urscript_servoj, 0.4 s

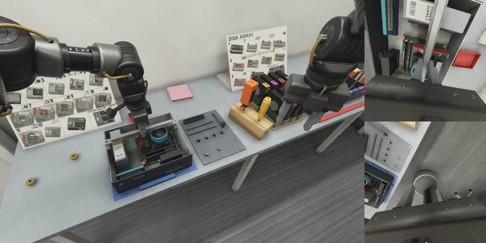R joints 134 44 -121 125 -74 26 10, 430 -310 307, 0 0 -100, -41 -91 0, 56. L joints 102 10 -119 81 -65 16 -89, 583 125 129, 0 0 -100, 94 34 0, 13. Torso joints 777. Base. Head -3 47. Camera 130 -5 647, 68 -3 -73, -5 -100 0
servoj([2.3441, 0.7686, -2.1040, 2.1822, -1.2970, 0.4563, 0.1771]) # right
rq_move(126) # right
servoj([1.7792, 0.1754, -2.0847, 1.4153, -1.1292, 0.2749, -1.5508]) # left
rq_move(225) # left
set_torso([0.777])
set_base([0.000, 0.000, 0.0000])
set_head([-0.0514, 0.8195])

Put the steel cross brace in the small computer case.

servoj([1.7690, 0.1765, -2.0878, 1.4106, -1.1215, 0.2666, -1.5529]) # left
rq_move(255) # left
set_head([-0.0485, 0.8210])
